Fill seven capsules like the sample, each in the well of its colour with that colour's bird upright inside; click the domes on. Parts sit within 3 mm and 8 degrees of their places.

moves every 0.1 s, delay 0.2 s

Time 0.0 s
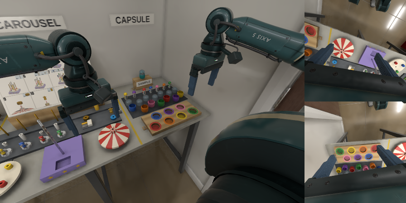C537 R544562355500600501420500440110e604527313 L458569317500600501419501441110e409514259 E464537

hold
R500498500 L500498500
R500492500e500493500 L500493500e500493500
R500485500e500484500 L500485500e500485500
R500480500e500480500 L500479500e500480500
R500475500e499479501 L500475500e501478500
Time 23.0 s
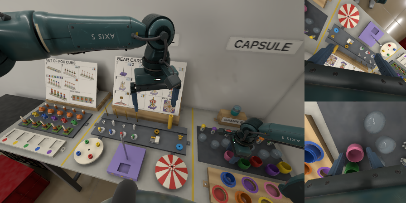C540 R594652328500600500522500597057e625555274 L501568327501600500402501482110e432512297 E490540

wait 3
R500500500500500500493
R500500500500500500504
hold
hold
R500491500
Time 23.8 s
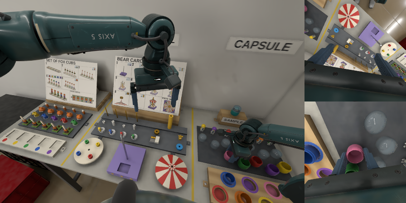C540 R594652328500600500522500597043e625555274 L501568327501600500402501482110e432512297 E490540

R501481499
R505473493
R511471485
R520476474
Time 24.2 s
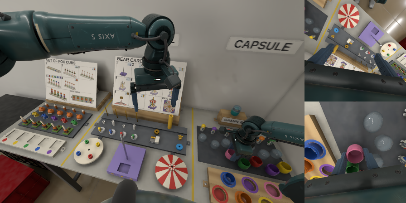C540 R595645326500600500522500597043e627551271 L501568327501600500402501482110e432512297 E490540

R528485465
R532493459
R533498458
R532502459
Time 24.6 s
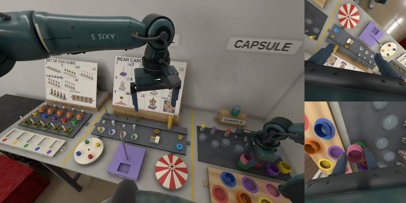C540 R606638312500600500523500597043e631537258 L501568327501600500402501482110e432512297 E490540

R531506460
R526511467
R519515477
R511517487
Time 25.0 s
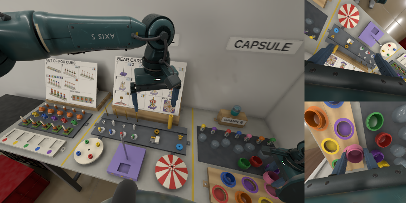C540 R619640296500600500523500597043e631526250 L501568327501600500402501482110e432512297 E490540

R504515495
R501509499
hold
hold
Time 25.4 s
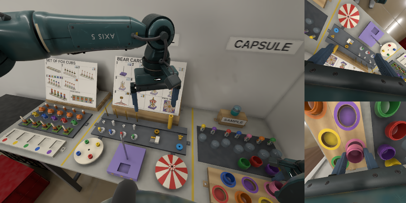C540 R622646292500600500523500597043e631528252 L501568327501600500402501482110e432512297 E490540

hold
R500506501
R500512501
R500513500
R500510499
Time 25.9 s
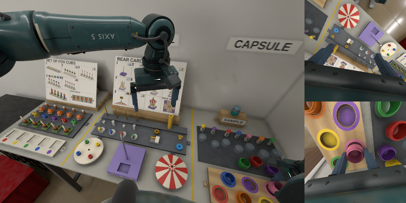C540 R622648292500600500523500597043e631530253 L501568327501600500402501482110e432512297 E490540

R500506499
R500503500500500500514
hold
R500500500
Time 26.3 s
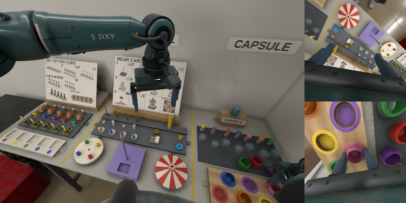C540 R622651292500600500522500597043e632532255 L501568327501600500402501482110e432512297 E490540

hold
hold
hold
hold
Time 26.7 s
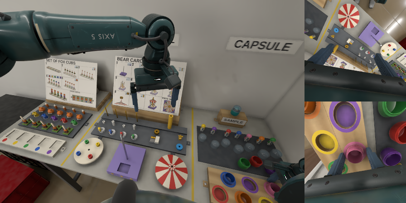C540 R622652292500600500522500597057e632532255 L501568327501600500402501482110e432512297 E490540

hold
R500493500
R500485502
R496479507
R492477513
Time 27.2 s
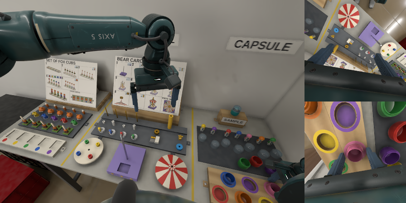C540 R622648293500600500523500597057e631530253 L501568327501600500402501482110e432512297 E490540

R486484524
R481494533
R478501537
R480504535
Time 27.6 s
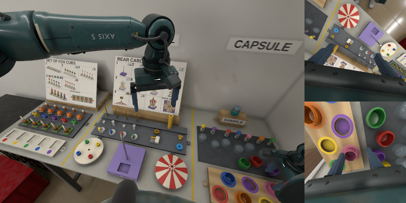C540 R616642303500600500522500597057e631531254 L501568327501600500402501482110e432512297 E490540

R482505531
R485505525
R490507517
R495508509
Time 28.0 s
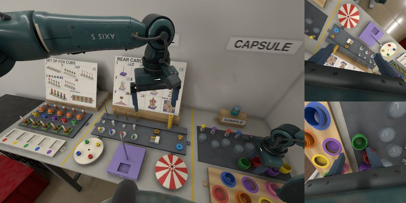C540 R608644316500600500523500597057e630541262 L501568327501600500402501483110e432512297 E490540

R498505503
hold
R500500500
hold
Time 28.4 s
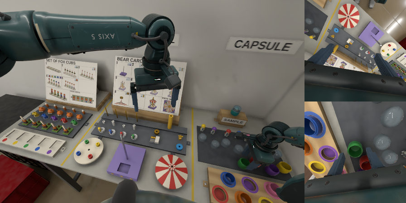C540 R607646319500600500522500597057e630544264 L501568327501600500402501482110e432512297 E490540

R500501500
R500506500
R499512500
R499513500
R500511500
R500508500
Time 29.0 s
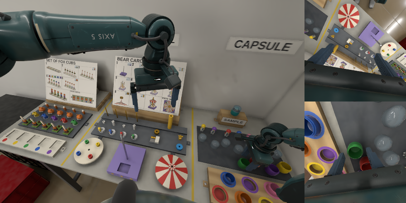C540 R607649319500600500522500597057e629547266 L501568327501600500402501482110e432512297 E490540

R500505500500500500482
hold
R500501500
R500501500
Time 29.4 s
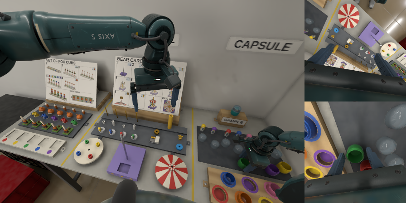C540 R607652319500600500522500597049e629548267 L501568327501600500402501482110e432512297 E490540

hold
hold
R500501500500500500493
R500501500500500500504
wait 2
R500493500
R501484499
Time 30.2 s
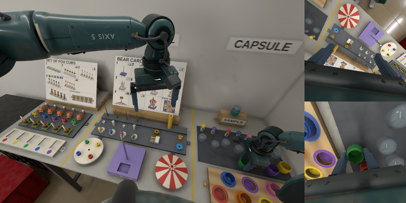C540 R607652319500600500522500597043e629548267 L501568327501600500402501482110e432512297 E490540

R503475494
R506471487
R512476475
R517484465e504470471
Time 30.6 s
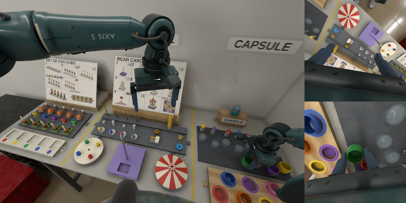C540 R608642316500600500522500597043e631540262 L501568327501600500402501482110e432512297 E490540

R520491459e501471473
R520496459e499472476
R521500457
R521501458
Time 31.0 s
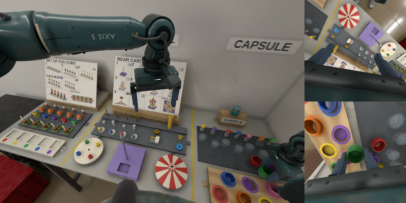C540 R617638299500600500523500597043e631528250 L501568327501600500402501483110e432512297 E490540

R521503458
R520506460
R516512468
R512516477500499500500
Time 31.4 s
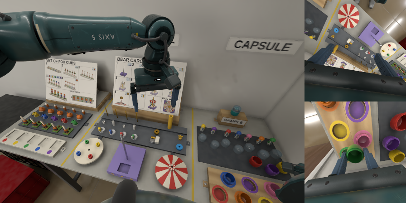C540 R626639280500600500523500597043e630519244 L501568327501600500402501482110e432513297 E490540

R506516488
R502513496
R500507500
hold
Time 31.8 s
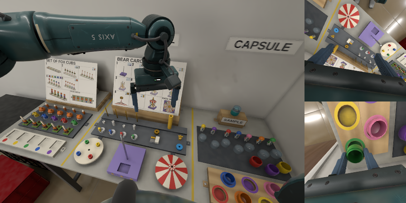C540 R629646274500600500522500598043e630521246 L501568327501600500402501482110e432512297 E490540

hold
hold
R500506500
R500512500
R500513500
